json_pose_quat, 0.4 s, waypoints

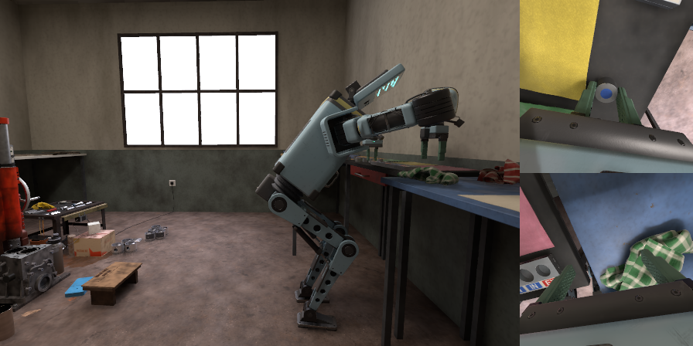R 423 -264 870, 0 0 -100, 0 -100 0, 110. L 391 350 828, 0 0 -100, -100 -5 0, 34. Base. Camera -177 -1365 921, -9 99 -11, 100 9 0
{"right": {"position": [0.423, -0.264, 0.870], "rotation": [0.000, 1.000, 0.000, 0.000], "gripper": 0.110}, "left": {"position": [0.391, 0.350, 0.828], "rotation": [0.000, -0.724, 0.690, -0.001], "gripper": 0.034}, "base": [0.000, 0.000, 0.000]}

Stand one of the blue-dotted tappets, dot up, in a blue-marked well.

{"left": {"position": [0.391, 0.341, 0.867], "gripper": 0.030}}
